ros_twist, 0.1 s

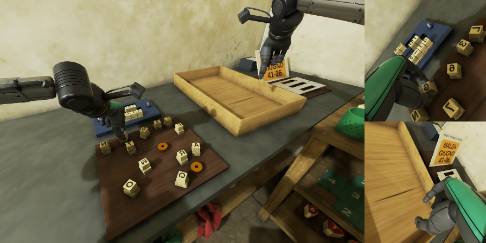R 792 -257 162, -1 -2 -100, 92 -40 0, 20, tips 16 22 124, 15 71 126, 7 43 74, -10 41 66, -22 39 60. L 590 215 40, -1 0 -100, -97 -24 1, 5, tips 15 -33 124, 16 -62 125, 6 -44 72, -10 -40 63, -21 -40 58. Base. Head 3 14. Camera 262 5 327, 81 5 -59, 5 -100 -2

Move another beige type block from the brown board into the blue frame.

right_twist: {linear: {x: 0.000, y: 0.000, z: 0.000}, angular: {x: 0.00, y: 0.00, z: 0.00}}
right_gripper: {position: 0.020}
right_thumb: {thumb_x: 0.000, thumb_y: 0.000, thumb_z: 0.000}
right_index: {index_x: 0.000, index_y: 0.000, index_z: 0.000}
right_middle: {middle_x: 0.000, middle_y: 0.000, middle_z: 0.000}
right_ring: {ring_x: 0.000, ring_y: 0.000, ring_z: 0.000}
right_little: {little_x: 0.000, little_y: 0.000, little_z: 0.000}
left_twist: {linear: {x: 0.000, y: 0.000, z: 0.094}, angular: {x: 0.00, y: 0.00, z: 0.00}}
left_gripper: {position: 0.000}
left_thumb: {thumb_x: 0.000, thumb_y: 0.000, thumb_z: 0.000}
left_index: {index_x: 0.000, index_y: 0.000, index_z: 0.000}
left_middle: {middle_x: 0.000, middle_y: 0.000, middle_z: -0.009}
left_ring: {ring_x: 0.000, ring_y: 0.000, ring_z: 0.000}
left_little: {little_x: 0.000, little_y: 0.000, little_z: 0.000}
cmd_vel: {linear: {x: 0.000, y: 0.000}, angular: {z: 0.00}}
head: {pan: 0.00, tilt: 0.00}
